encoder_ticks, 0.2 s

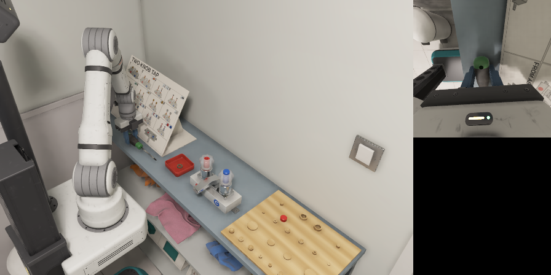R joints -46 33 118 0 29 -46, 379 327 868, -1 -1 -100, 100 5 -1, 32. Torso joints 513. Base. Camera -249 -807 1873, 54 57 -62, 74 -68 2
1527,2423,3396,2043,2382,1519,32,513,0,0,2048

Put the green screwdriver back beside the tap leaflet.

1528,2429,3396,2048,2373,1514,29,513,0,0,2048
